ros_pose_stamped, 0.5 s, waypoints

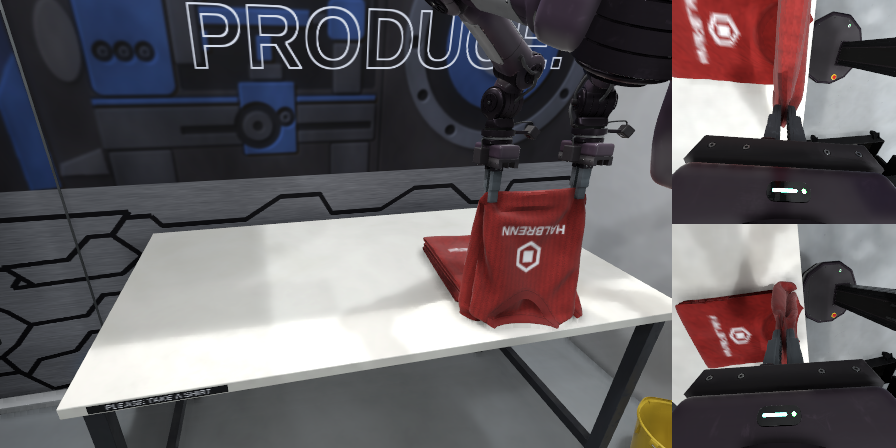R 490 -116 1110, -12 0 -99, -99 -1 12, 7. L 489 104 1110, -12 0 -99, -99 -2 12, 8. Base. Camera -276 555 1400, 91 -11 -41, -11 -99 1
right_pose: {position: {x: 0.4902, y: -0.1159, z: 1.1103}, orientation: {x: 0.711, y: -0.701, z: -0.044, w: 0.041}}
right_gripper: {position: 0.0066}
left_pose: {position: {x: 0.4888, y: 0.1039, z: 1.1102}, orientation: {x: 0.711, y: -0.701, z: -0.042, w: 0.042}}
left_gripper: {position: 0.0081}
base: {forward: 0.0000, left: 0.0000, turn_left: 0.000}

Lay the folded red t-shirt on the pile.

right_pose: {position: {x: 0.5639, y: -0.1153, z: 1.0763}, orientation: {x: 0.710, y: -0.698, z: -0.068, w: 0.070}}
right_gripper: {position: 0.0061}
left_pose: {position: {x: 0.5619, y: 0.1052, z: 1.0766}, orientation: {x: 0.710, y: -0.698, z: -0.069, w: 0.067}}
left_gripper: {position: 0.0062}
base: {forward: 0.0001, left: 0.0000, turn_left: 0.000}
